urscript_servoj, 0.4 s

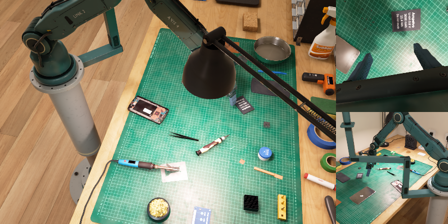R joints -48 52 92 -14 23 -39, 328 461 74, -2 31 -95, 100 6 0, 90. Camera 814 -69 892, -51 32 -80, 54 84 -1
servoj([-0.8411, 0.9008, 1.6078, -0.2414, 0.3927, -0.6751])
rq_move(46)

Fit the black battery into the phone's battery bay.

servoj([-0.8810, 1.1090, 1.2361, -0.2144, 0.5153, -0.4881])
